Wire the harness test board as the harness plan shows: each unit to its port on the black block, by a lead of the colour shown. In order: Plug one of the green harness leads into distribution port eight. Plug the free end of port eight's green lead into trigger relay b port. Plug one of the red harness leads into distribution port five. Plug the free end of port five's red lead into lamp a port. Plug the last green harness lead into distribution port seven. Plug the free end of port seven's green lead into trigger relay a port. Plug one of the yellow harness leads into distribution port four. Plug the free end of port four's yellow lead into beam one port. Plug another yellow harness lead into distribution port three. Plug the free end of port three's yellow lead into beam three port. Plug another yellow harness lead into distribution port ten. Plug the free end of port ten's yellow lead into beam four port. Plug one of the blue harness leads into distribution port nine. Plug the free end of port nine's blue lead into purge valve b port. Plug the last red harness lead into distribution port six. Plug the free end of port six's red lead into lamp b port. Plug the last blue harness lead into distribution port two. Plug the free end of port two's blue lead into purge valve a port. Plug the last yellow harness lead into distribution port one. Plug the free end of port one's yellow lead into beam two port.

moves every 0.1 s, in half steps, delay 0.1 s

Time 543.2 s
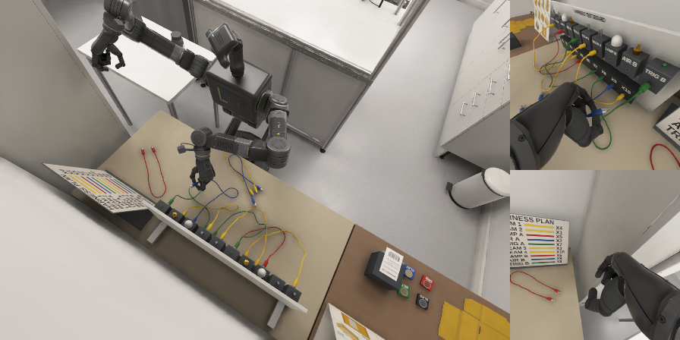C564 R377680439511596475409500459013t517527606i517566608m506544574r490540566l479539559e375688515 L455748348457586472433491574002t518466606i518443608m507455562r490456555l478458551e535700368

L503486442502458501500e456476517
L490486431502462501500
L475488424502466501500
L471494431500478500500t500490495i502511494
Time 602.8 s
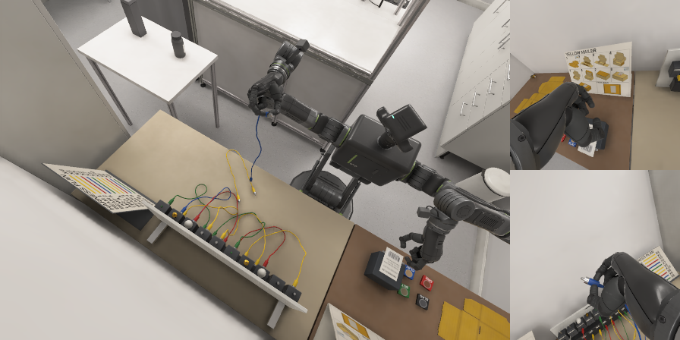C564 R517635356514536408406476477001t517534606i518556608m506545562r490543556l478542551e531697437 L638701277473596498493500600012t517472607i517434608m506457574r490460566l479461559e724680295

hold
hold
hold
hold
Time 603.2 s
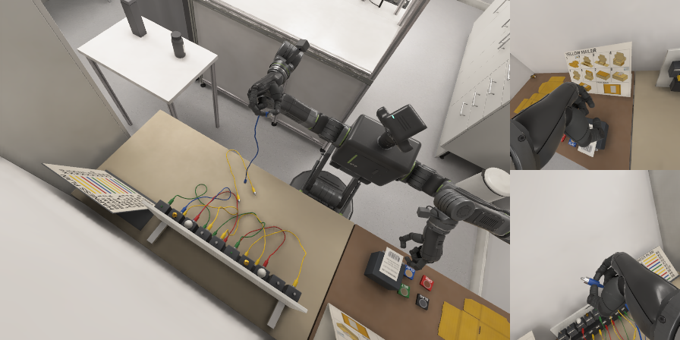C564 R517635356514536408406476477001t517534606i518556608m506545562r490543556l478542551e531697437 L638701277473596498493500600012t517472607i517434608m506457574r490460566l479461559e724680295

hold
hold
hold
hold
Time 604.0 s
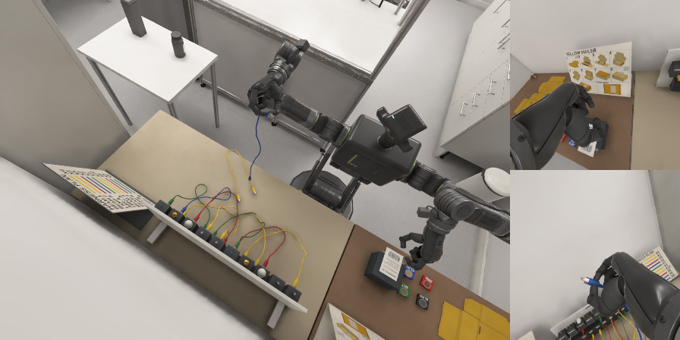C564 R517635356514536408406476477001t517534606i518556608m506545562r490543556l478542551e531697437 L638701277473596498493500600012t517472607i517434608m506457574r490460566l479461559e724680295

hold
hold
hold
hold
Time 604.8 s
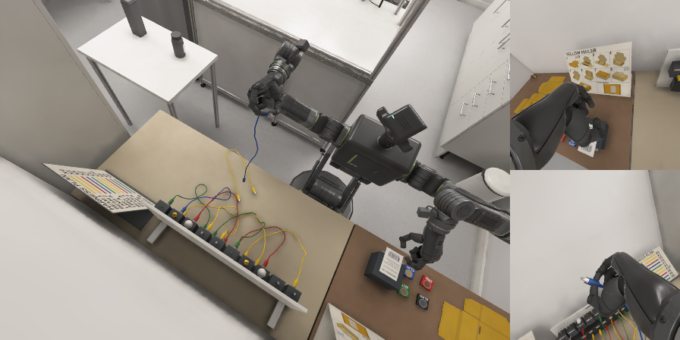C564 R517635356514536408406476477001t517534606i518556608m506545562r490543556l478542551e531697437 L638701277473596498493500600012t517472607i517434608m506457574r490460566l479461559e724680295

hold
hold
hold
hold
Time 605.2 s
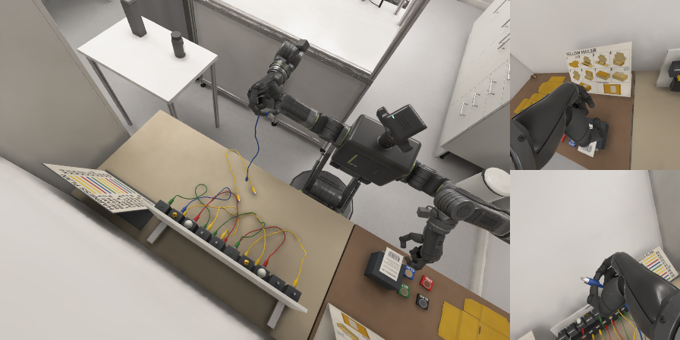C564 R517635356514536408406476477001t517534606i518556608m506545562r490543556l478542551e531697437 L638701278473596498493500600012t517472607i517434608m506457574r490460566l479461559e724680295

hold
hold
hold
hold
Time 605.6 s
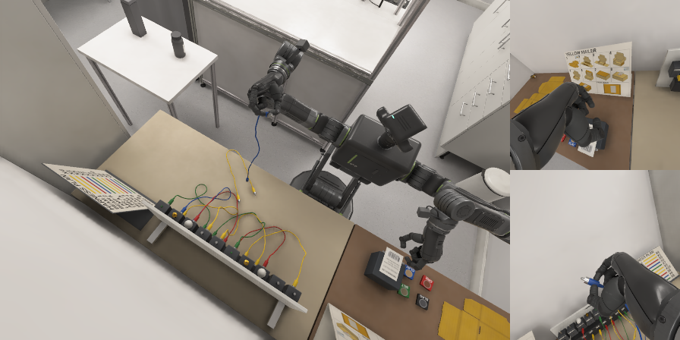C564 R517635356514536408406476477001t517534606i518556608m506545562r490543556l478542551e531697437 L638701278473596498493500600012t517472607i517434608m506457574r490460566l479461559e724680295

hold
hold
hold
R520494490
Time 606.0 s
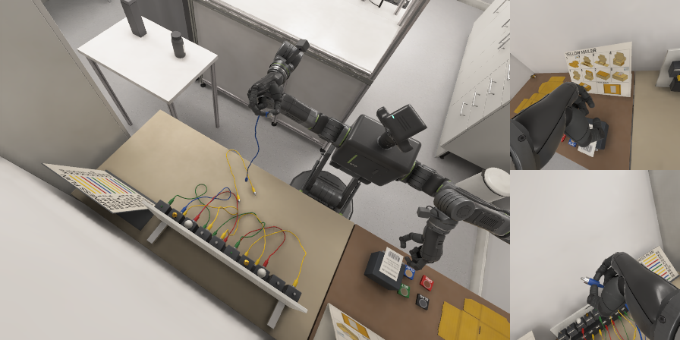C564 R517635356514536408406476477001t517534606i518556608m506545562r490543556l478542551e531697437 L638701277473596498493500600012t517472607i517434608m506457574r490460566l479461559e724680295

R536490481501498498500
R548488470503496497500
R548490470503494497500
R548492470501494496500
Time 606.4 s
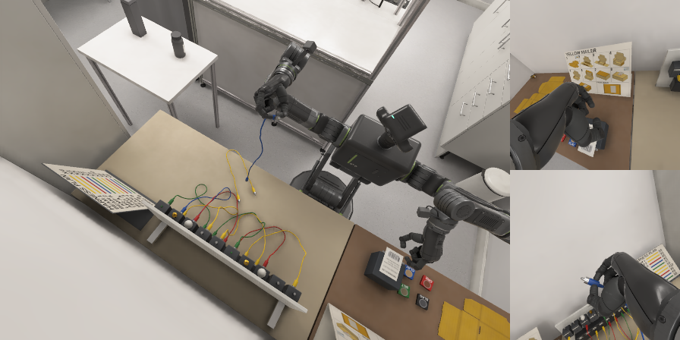C564 R524633352516537409406478474001t517534606i518556608m506545562r490543556l478542551e532694434 L638701277473596498493500600012t517472607i517434608m506457574r490460566l479461559e724680295

R548492472501496496500
R553490468501496496500
R561490464501494496500e509472480
R575490454502492494500e511468474
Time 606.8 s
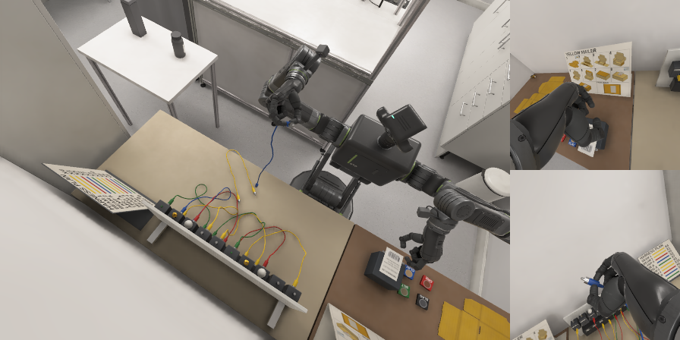C564 R533632346520537409406481471001t517534606i518556608m506545562r490543556l478542551e533690430 L638701277473596498493500600012t517472607i517434608m506457574r490460566l479461559e724680295

R583490448503492492500e514464467
R589492444503492492500e516462459
R589494444503492492500e517464457
R592496443503490492500e519462456
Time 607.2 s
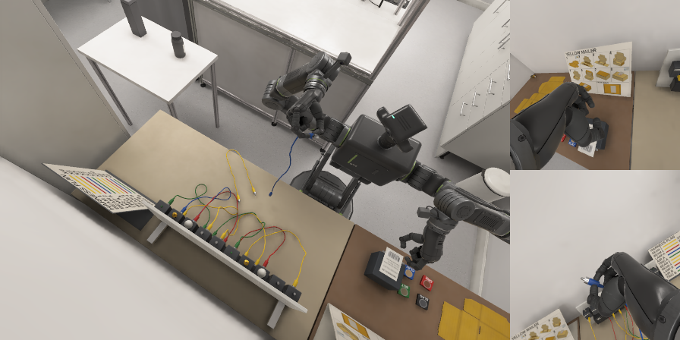C564 R549631335527538411407486466001t517534606i518556608m506545562r490543556l478542551e536683423 L638701277473596498493500600012t517472607i517434608m506457574r490460566l479461559e724680295

R592496443503490492500
R589500444503490492500
R591502445503490492500
R592504443503490492500
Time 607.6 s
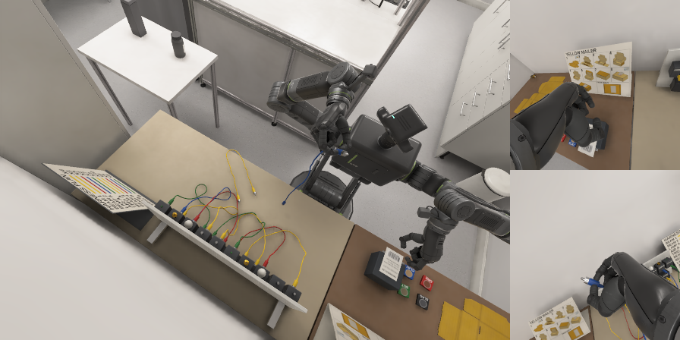C564 R567632324534538414409491460001t517534606i518556608m506545562r490543556l478542551e540676414 L638701277473596498493500600012t517472607i517434608m506457574r490460566l479461559e724680295

R587504445503492492500
R573504455502492494500
R559504465502494494500
R547504474501496496500
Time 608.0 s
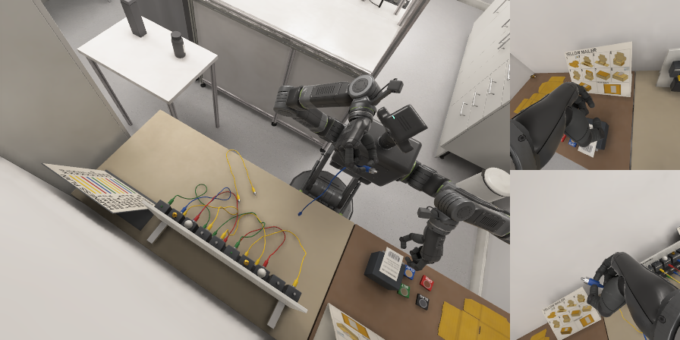C564 R581633315540538416411496455001t517534606i518556608m506545562r490543556l478542551e544672406 L638701277472596498493500600012t517472607i517434608m506457574r490460566l479461559e724680295

R543504474501496496500
R543504474501496496500e517486481
R543504473501496496500
R539504478501496496500
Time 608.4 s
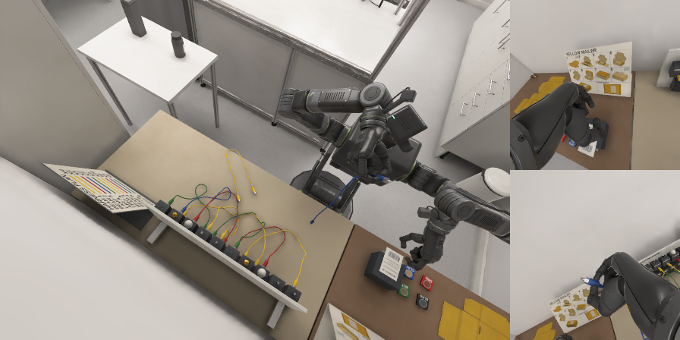C564 R589634310543537418412499453001t517534606i518556608m506545562r490543556l478542551e548669401 L638701277472596498493500600012t517472607i517434608m506457574r490460566l479461559e724680295

R529508484
R499526497504502499500
R469544510506508502500
R449558518510512501500
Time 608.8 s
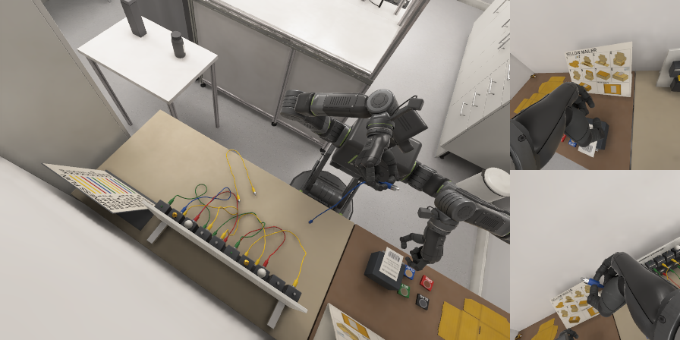C564 R590639308542539418411500454001t517534606i518556608m506545562r490543556l478542551e547670400 L639701277472596498493500600012t517472607i517434608m506457574r490460566l479461559e724680295

R444564521510514501500
R447566520512514502500
R447568518512516502500
R449568514512516502500
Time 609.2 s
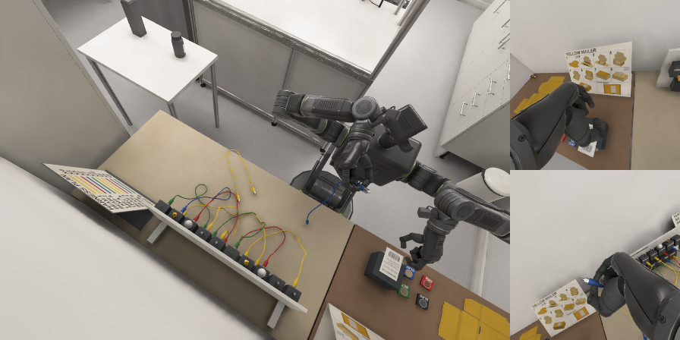C564 R580652311534545418407502463001t517534606i518556608m506545562r490543556l478542551e541676405 L638701277472596498493500600012t517472607i517434608m506457574r490460566l479461559e724680295

R450572510512516502500
R450578504515518501500e481524519
R451584496516520501500
R452592486519524500500
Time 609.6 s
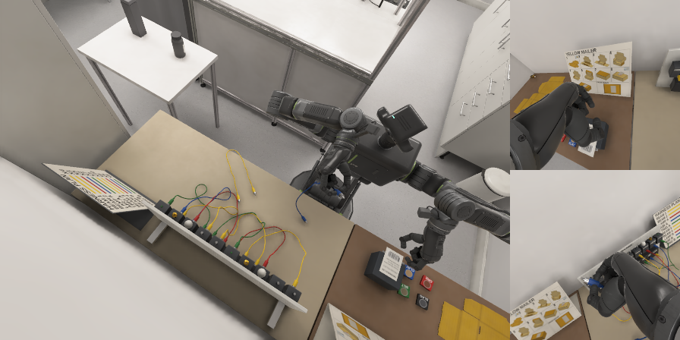C564 R569667312524552418404504474001t517534606i518556608m506545562r490543556l478542551e538680409 L638701277472596498493500600012t517472607i517434608m506457574r490460566l479461559e724680295

R453600477521526501500
R456604468522528499500
R462604464522528497500
R468602459522528497500e507506449
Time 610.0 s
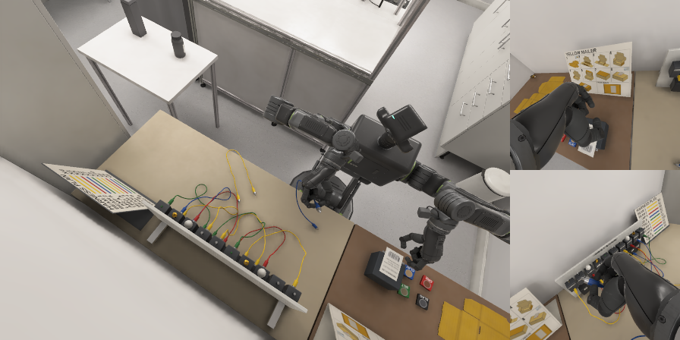C564 R560687306511563423401507492001t517534606i518556608m506545562r490543556l478542551e536684403 L638701277473596498493500600012t517472607i517434608m506457574r490460566l479461559e724680295

R469604455523530495500e512504441
R474602453523530495500
R476604452522530493500
R480608455522530493500
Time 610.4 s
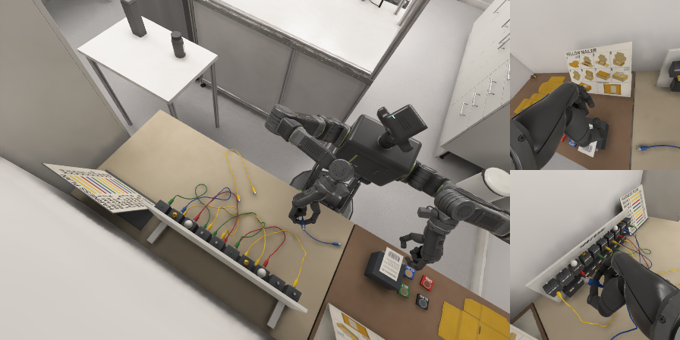C564 R554707297500574433401511512001t517534606i518556608m506545562r490543556l478542551e539686391 L638701277472596498493500600012t517472607i517434608m506457574r490460566l479461559e724680295

R483612464522532491500
R490614480522532491500
R496616492520530490500
R501618503518528489500
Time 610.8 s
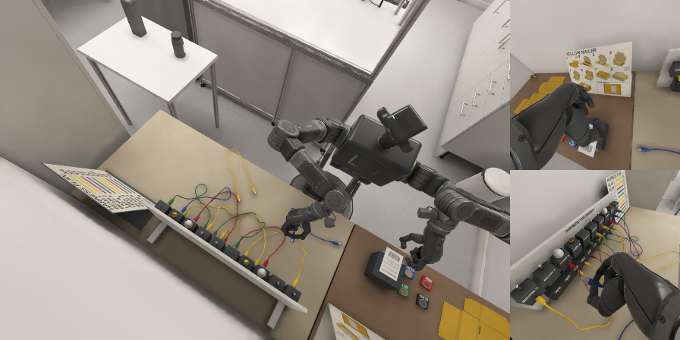C564 R551730292492583445407513534001t517534606i518556608m506545562r490543556l478542551e541692378 L638701277472596498493500600012t517472607i517434608m506457574r490460566l479461559e724680295

R500618506517526489500
R494614498512522489500
R485614482511518491500e510548459
R471604461e516548455
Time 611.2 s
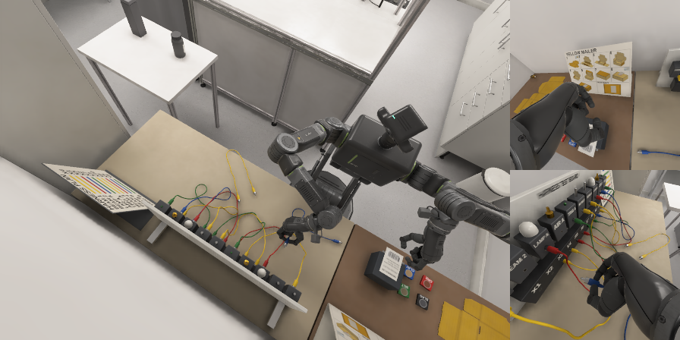C564 R550753292490588454414515549001t517534606i518556608m506545562r490543556l478542551e542702370 L638701277472596498493500600012t517472607i517434608m506457574r490460566l479461559e724680295

R463592443503506497500e521550452
R456574430
R454554425
R459532435
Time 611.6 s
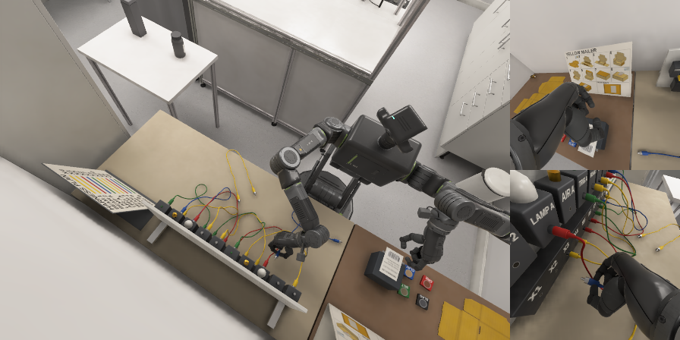C564 R543769279490590457416516552001t517534606i518556608m506545562r490543556l478542551e547711361 L638701277472596498493500600012t517472607i517434608m506457574r490460566l479461559e724680295

R468512451t503520488i505480486
R480500472
R490496486
hold
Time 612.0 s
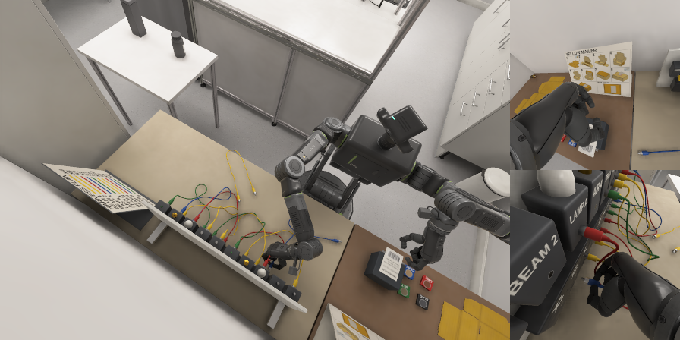C564 R538771272490589456416516552001t517534606i518556609m506545562r490543556l478542551e551714357 L638701277472596498493500600012t517472607i517434608m506457574r490460566l479461559e724680295

hold
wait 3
R499498504
R498498506
hold
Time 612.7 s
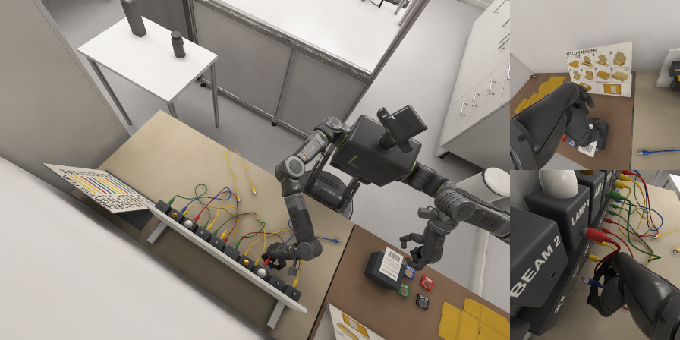C564 R538771272490589456416516551001t517534606i518556609m506545562r490543556l478542551e551714357 L638701277472596498493500600012t517472607i517434608m506457574r490460566l479461559e724680295

hold
hold
R497498497
R494498492502502501500
R493498489
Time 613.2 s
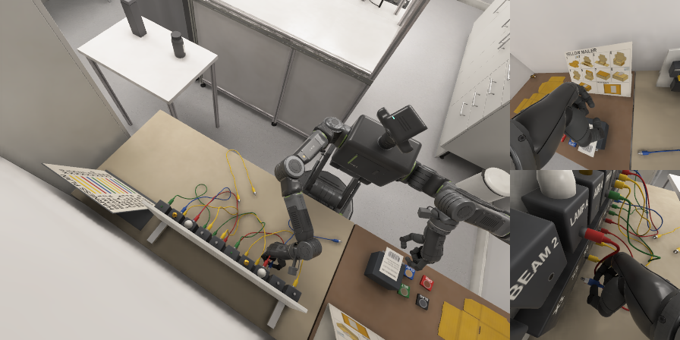C564 R537771272490589456416516552001t517534606i518556609m506545562r490543556l478542551e552714356 L638701277472596498493500600012t517472607i517434608m506457574r490460566l479461559e724680295

R493498489
R491498489
R493496489
hold
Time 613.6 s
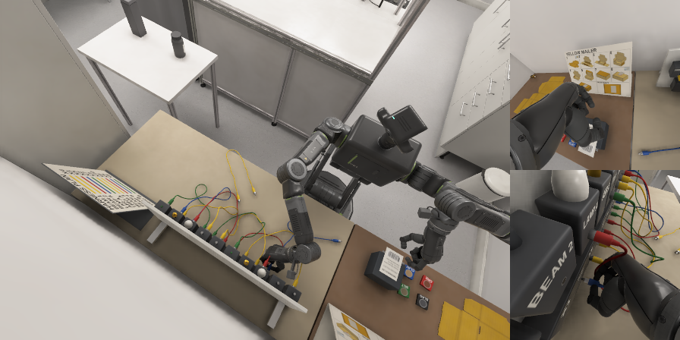C564 R536771270489590457416515553001t517534606i518556609m506545562r490543556l478542551e554715354 L638701277472596498493500600012t517472607i517434608m506457574r490460566l479461559e724680295

hold
hold
R496496494
R493496489
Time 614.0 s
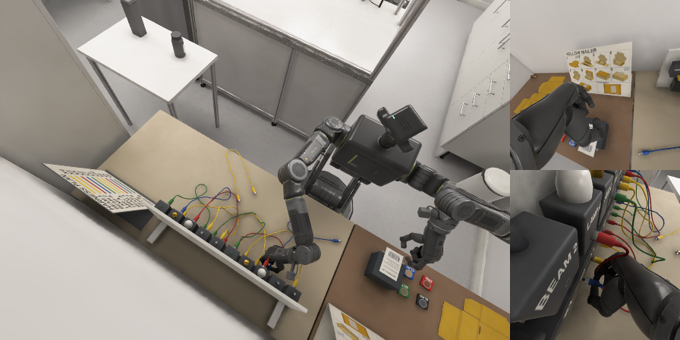C564 R536771269489590457416515553001t517534606i518556609m506545562r490543556l478542551e554715354 L638701277472596498493500600012t517472607i517434608m506457574r490460566l479461559e724680295

R492496487
R492496487
R492496487
R493496485
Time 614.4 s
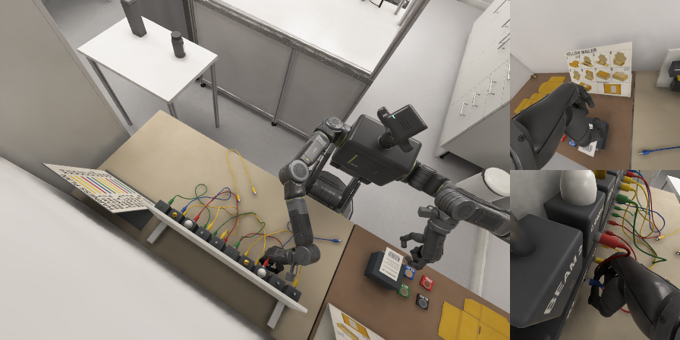C564 R535771268489590457416515553001t516535606i518557609m506545562r490543556l478542551e556716352 L639701278472596498493500600012t517472607i517434608m506457574r490460566l479461559e724680295

R495496490
hold
hold
hold
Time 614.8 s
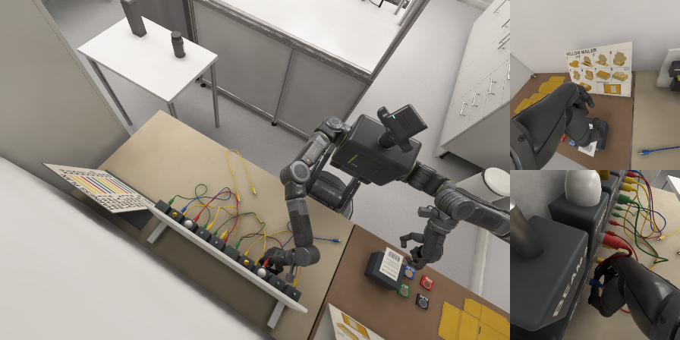C564 R535771268489590457416515553001t516535606i518557609m506545562r490543556l478542551e556716352 L639701278472596498493500600012t517472607i517434608m506457574r490460566l479461559e724680295

R496496494t504518490i504482488m500500501r500500501
R497496497t503509495i502492493m500499505r500500503l501498502
R500496500t502498499i500505498m500498508r500498508l500499504
R501498504t502493501i499509499m500500506r500498505l500498505
Rt502491502i499509500m500500504r500499503l500499504
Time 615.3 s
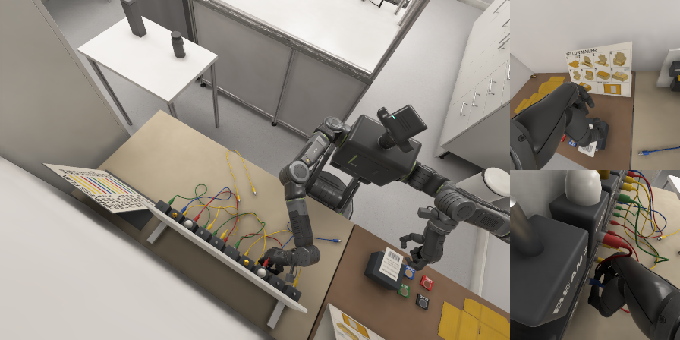C564 R535771267489589457416515552004t517533605i518561607m506543569r490541562l478540555e555715353 L638701277472596498493500600012t517472607i517434608m506457574r490460566l479461559e724680295

R503494510i499508501m500500502r500500502l500500502
R509476518t500498500m500500504l501500502
R516456533t499501499r500500502
R529440552r500500502l500500502
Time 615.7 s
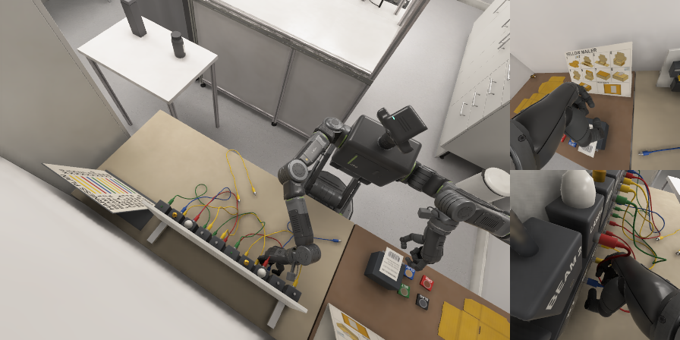C564 R537768270489589457416515552014t518527607i517569608m506543573r490541564l479539558e553713355 L638701277472596498493500600012t517472607i517434608m506457574r490460566l479461559e724680295

R539434571t500501500i500498500l500500502
R548432582i500497500
R550436587r500500501
R552436588
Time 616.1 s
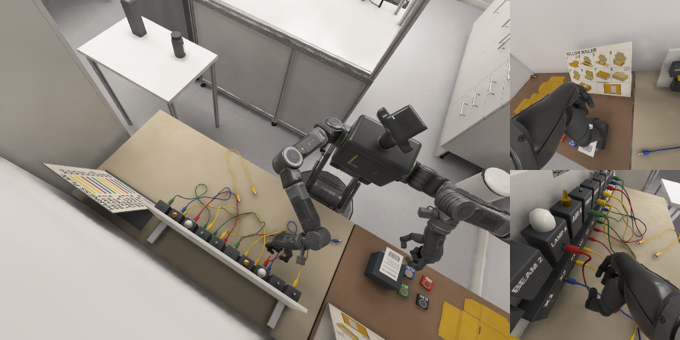C564 R545755284489589456416515552012t517528607i517567608m506544574r490541566l478539560e546704365 L639701277472596498493500600012t517472607i517434608m506457574r490460566l479461559e724680295

R551436585e486436552 Le496500499
R546440575e500422549
R539448566e507428541
R524468542e505462523
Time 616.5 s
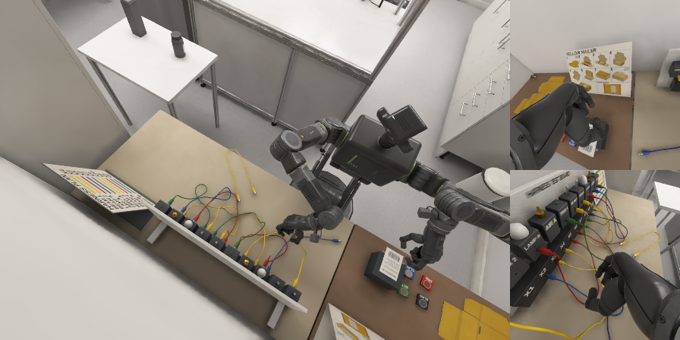C564 R553744298489589456416515552012t517528607i517566608m506544574r490541566l478539560e544691374 L638701277472596498493500600012t517472607i517434608m506457574r490460566l479461559e724680295

Re501486511
hold
hold
hold
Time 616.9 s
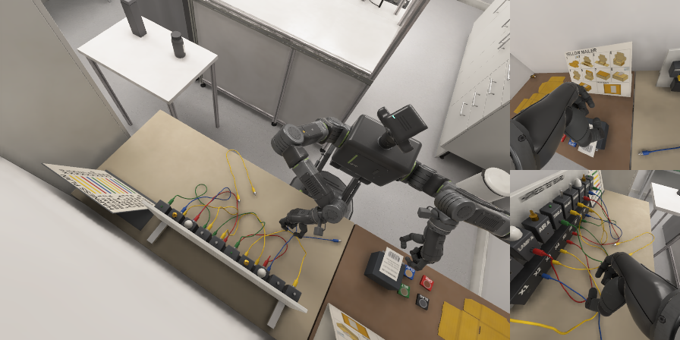C564 R554743300489590457416515552012t517528607i517566608m506544574r490541566l478539560e545689376 L638701277472596498493500600012t517472607i517434608m506457574r490460566l479461559e724680295

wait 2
R501498503
hold
R501498503
hold
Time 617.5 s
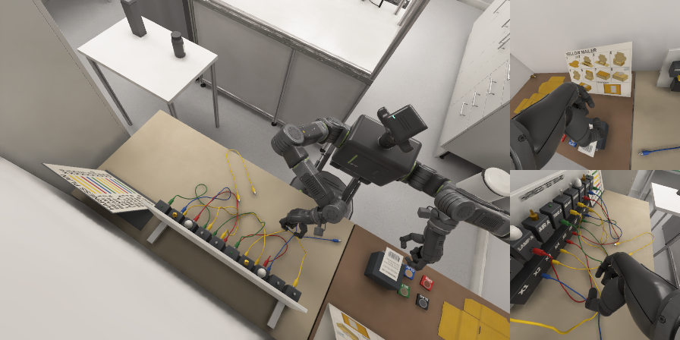C564 R555743301489590457416515552012t517528607i517566608m506544574r490541566l478539560e545689376 L638701277472596498493500600012t517472607i517434608m506457574r490460566l479461559e724680295

hold
R509500503498490499500
R518504502497478501500
R527508503497468501500
R531510502495462502500
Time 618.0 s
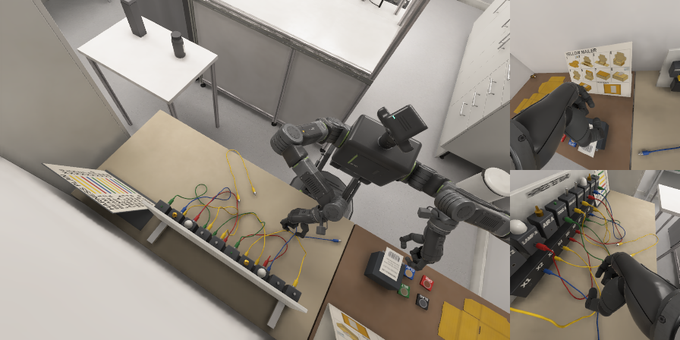C564 R557744301494589455411515542012t517528607i517566608m506544574r490541566l478539560e543690377 L638701277472596498493500600012t517472607i517434608m506457574r490460566l479461559e724680295

R535512503495458502500
R537512504495456502500
R537512504495456502500
R535512502496456501500
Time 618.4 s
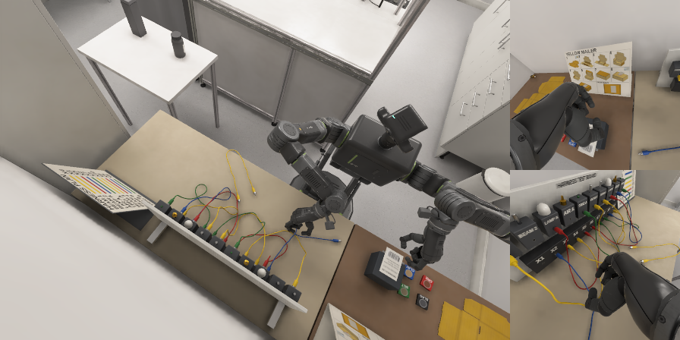C564 R565746301505588452402514515012t517528607i517566608m506544574r490541566l478539560e540691381 L638701277472596498493500600012t517472607i517434608m506457574r490460566l479461559e724680295

R535512502496456501500
R535512502495456502500
R537512504495456502500e487510521
R537512502495456502500e487508521
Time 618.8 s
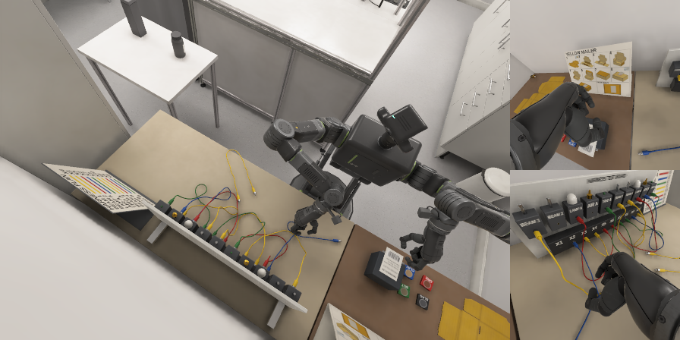C564 R572749301518586453402513487012t517528607i517566608m506544574r490541566l478539560e537694385 L638701277472596498493500600012t517472607i517434608m506457574r490460566l479461559e724680295

R537512502495456502500
R535512502495456502500
R535514502497458503500
R536512500496456501500
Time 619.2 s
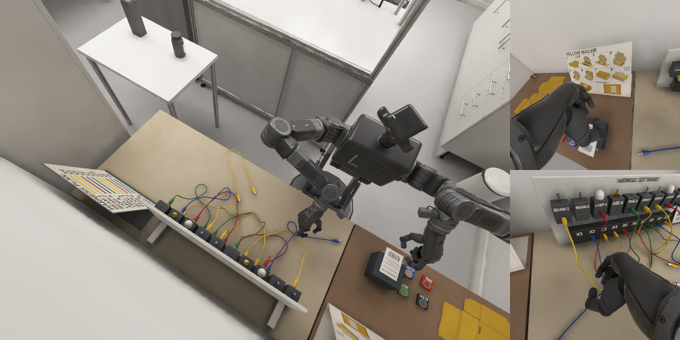C564 R579752301529586458410510459012t517528607i517566608m506544574r490541566l478539560e534696388 L638701277472596498493500600012t517472607i517434608m506457574r490460566l479461559e724680295

R536510500496456501500
R535512502495456502500
R535510502495458502500
R538514500495458502500
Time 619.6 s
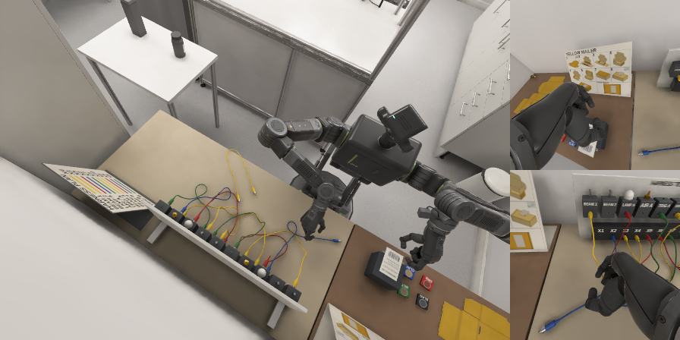C564 R586754301539585465425508435012t517528607i517566608m506544574r490541566l478539560e532700390 L638701277472596498493500600012t517472607i517434608m506457574r490460566l479461559e724680295

R539514498496456501500
R539516498495456502500e496512501
R538516500495458502500
R540516501495458502500
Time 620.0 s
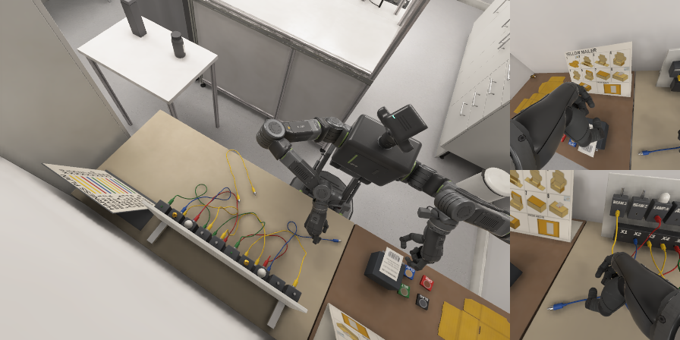C564 R594758301546585475446505416012t517528607i517566608m506544574r490541566l478539560e531703391 L638701277473596498493500600012t517472607i517434608m506457574r490460566l479461559e724680295

R540520499496456501500
R543526498496456501500
R543532498496458501500
R543536498496462501500
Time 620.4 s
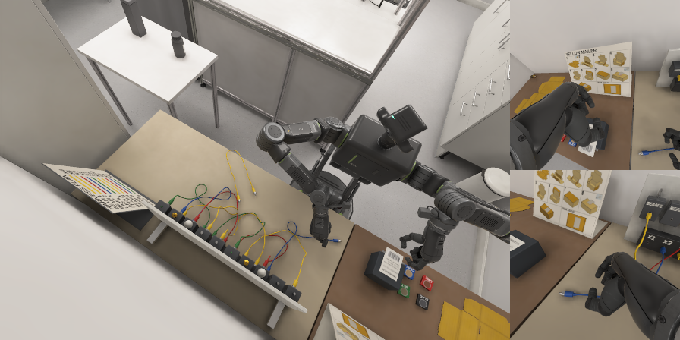C564 R602763301551585487472502404012t517528607i517566608m506544574r490541566l478539560e531706388 L638701277472596498493500600012t517472607i517434608m506457574r490460566l479461559e724680295

R539540497496468501500e508516471
R533540497496476499500
R522528499498486499500
R510514501
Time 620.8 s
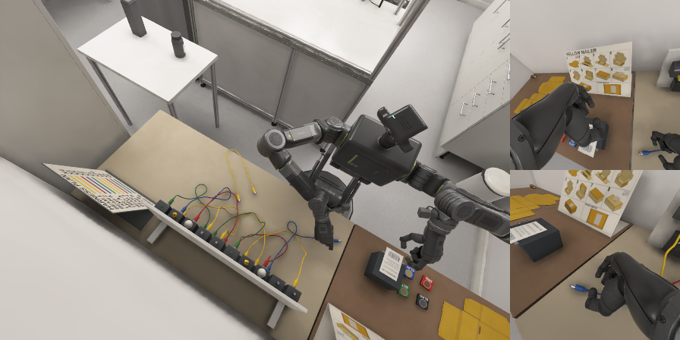C564 R609770300553585494489500401012t517528607i517566608m506544574r490541566l478539560e533709383 L638701277472596498493500600012t517472607i517434608m506457574r490460566l479461559e724680295

hold
R501498503500500500500
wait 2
R499498502
R506506500
